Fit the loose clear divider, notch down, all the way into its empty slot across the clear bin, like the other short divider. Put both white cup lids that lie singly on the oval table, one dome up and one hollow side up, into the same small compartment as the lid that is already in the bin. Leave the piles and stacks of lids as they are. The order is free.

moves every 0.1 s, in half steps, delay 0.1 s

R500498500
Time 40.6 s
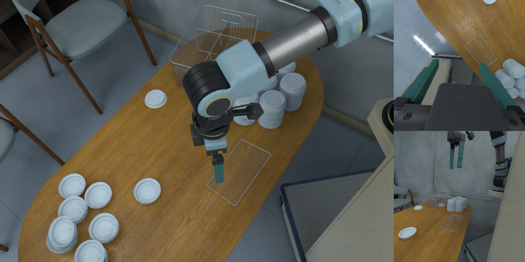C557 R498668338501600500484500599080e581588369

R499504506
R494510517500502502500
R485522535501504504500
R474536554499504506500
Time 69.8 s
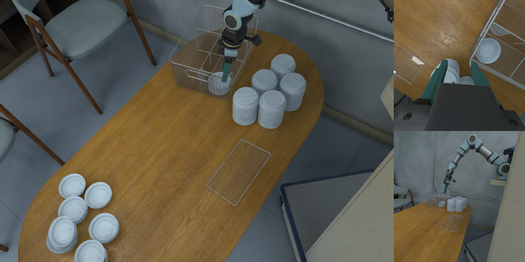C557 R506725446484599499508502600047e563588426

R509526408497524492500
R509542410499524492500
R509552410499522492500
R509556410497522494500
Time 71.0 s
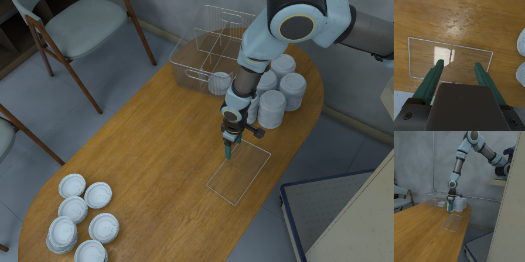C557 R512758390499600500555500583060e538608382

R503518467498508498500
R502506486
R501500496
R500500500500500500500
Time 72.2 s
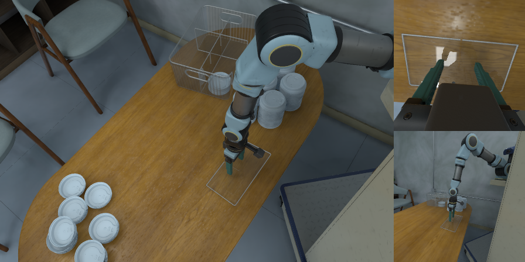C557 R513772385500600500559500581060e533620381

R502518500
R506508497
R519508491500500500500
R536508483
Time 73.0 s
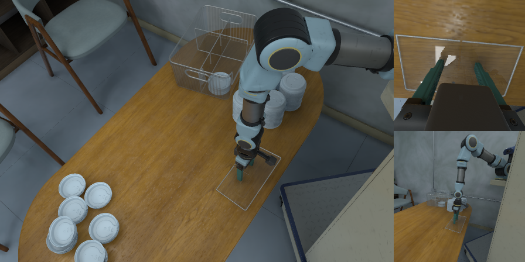C557 R525773379500600501559500581060e533619380

R569508488
R571508500
R568510510
R565510519
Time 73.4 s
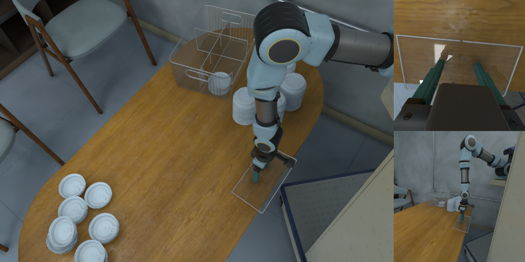C557 R538773379500600500559500581060e533619386

R563510529500500498500e499520563
R558510540e502522570
R555510546
R552510549
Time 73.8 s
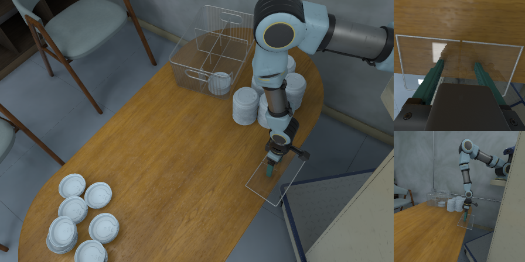C557 R550773386500600500559500581060e534621399

R548510554
R545510556
R545510556
R545510556
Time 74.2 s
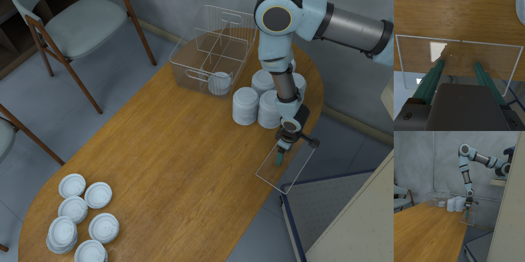C557 R559773397500600500559500581060e537623413

R543510556
R542510552
R533510544
R523510531
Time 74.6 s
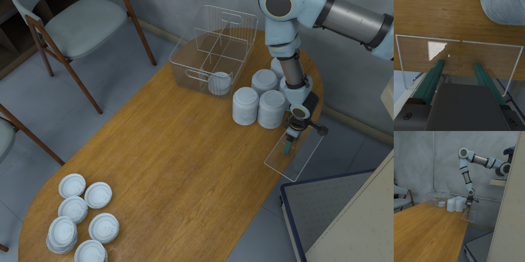C557 R566773407500600500559500581060e542624425

R513510516
R507510507
hold
hold
R505500505
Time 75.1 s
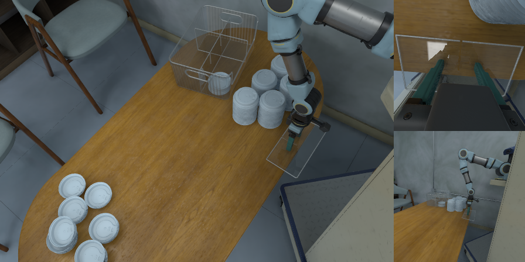C557 R567773408500600500559500581060e543624427

R505488505
R504466501500500502500
R506452501497502507480
R514462502494504511500
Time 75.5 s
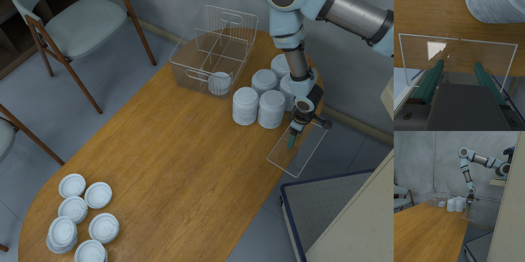C557 R569767409498600499559502580055e546618429

R521478503488508518500
R527492504485510524500
R529500506484512529500
R531502506482514529500
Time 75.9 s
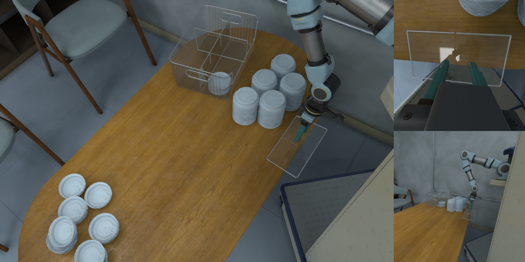C557 R574764410482598490563520575040e562623452

R531502506482512529500
R531502506482512529500
R531502504482512529500
R533500505482512529500
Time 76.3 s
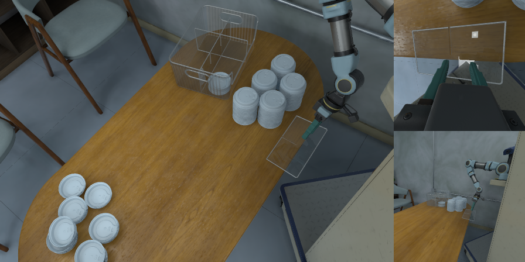C557 R580765411460589480563543564040e593635475

R531500506482514529500
R531500506482514529500
R533498505482512529500
R533498507484512529500e670538499
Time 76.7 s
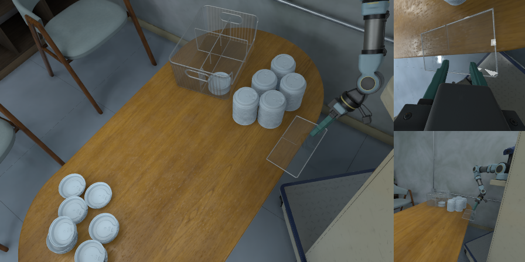C557 R586765412439575474557564551040e631645483

R531498507484512529500e650540486
R531500507484512529500
R533500507482512529500e566538484
R533496505482512531500e517542493
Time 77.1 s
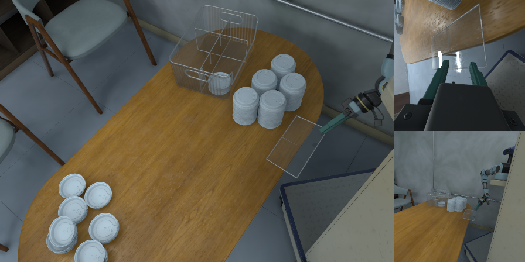C557 R593765414422557473546581537040e656653479

R531496506482510529500e501546496
R529496506484510527500e501550494
R527494506486510526500e495550495
R521496503489508520500e491544495
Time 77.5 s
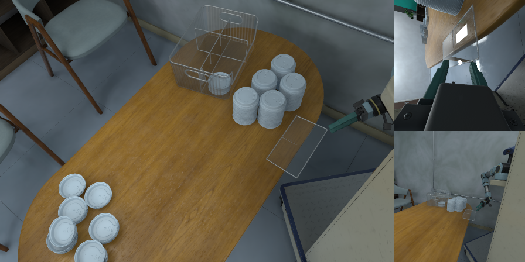C557 R600764415410536474530593522040e656664478

R514498502494506511500e492528497
R506498501497502505500
hold
hold
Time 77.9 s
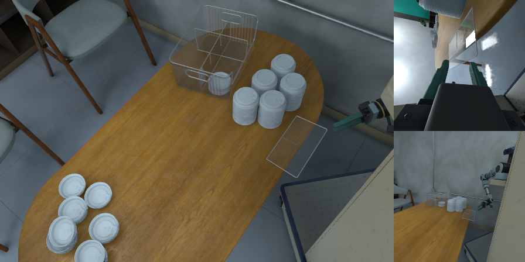C557 R602763416408530474526595518040e655667478

R500500500
hold
R500502500
R498502502
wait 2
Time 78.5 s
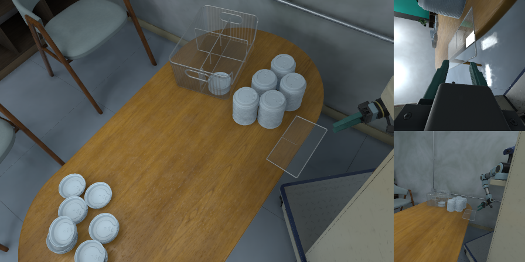C557 R601764416408530475526595518040e655667478

hold
R500502498499502504500
R500506498495504509500
R496512499492508515500e498552488
R494516499489510522500e489572483
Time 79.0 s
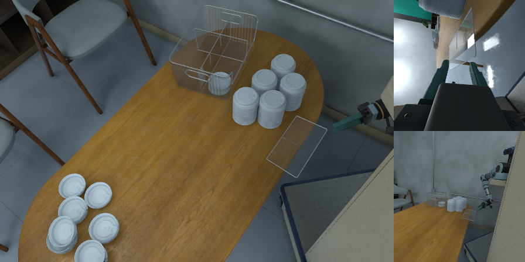C557 R601765416406525476522596516040e655673477

R493520497485510524500e498578476
R490522498483512525500e498580472
R479520497487510522500e480572477
R469516496492508515500e477554481
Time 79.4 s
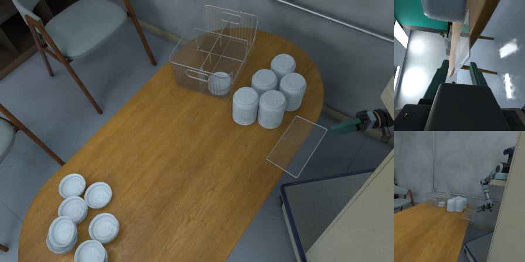C557 R599770415402506482505600503040e653690472

R457512494495506509500
R450508491
R452504493
R463502495
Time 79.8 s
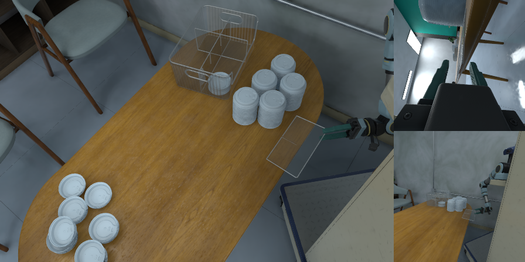C557 R590772414401499485499600500040e648695470

R475500496
R485500496
R494500499
hold
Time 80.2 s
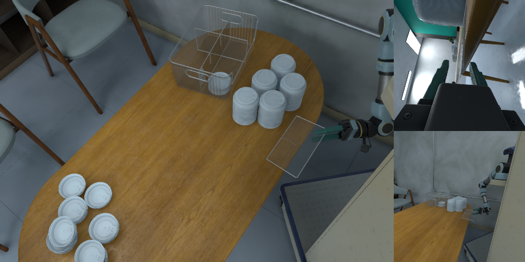C557 R585772413401500485500600500040e646696470

R500498500500500500460
hold
hold
hold
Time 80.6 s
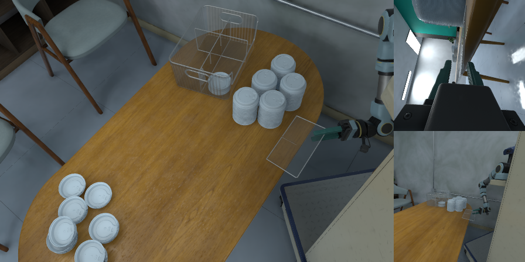C557 R585772413401500485500600500022e646696470

hold
hold
hold
hold
